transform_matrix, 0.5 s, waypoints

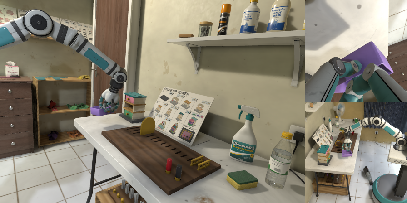R 675 110 861, -18 44 -88, -42 78 47, 2, tips 0 0 143, -20 7 93, 6 12 149, -7 12 149, -47 -15 147. Base. Camera 415 -919 1153, 48 85 -20, 88 -47 10
matrix: -0.891 -0.419 -0.176 0.675 -0.453 0.778 0.436 0.110 -0.046 0.468 -0.883 0.861; gripper: 0.002; thumb: 0.000 0.000 0.143; index: -0.020 0.007 0.093; middle: 0.006 0.012 0.149; ring: -0.007 0.012 0.149; little: -0.047 -0.015 0.147
base: 0.000 0.000 0.000

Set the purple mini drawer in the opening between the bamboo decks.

matrix: -0.999 0.047 -0.021 0.695 0.041 0.971 0.234 0.148 0.032 0.233 -0.972 0.860; gripper: 0.000; thumb: 0.000 0.017 0.129; middle: 0.000 -0.002 0.141; ring: 0.000 0.000 0.142
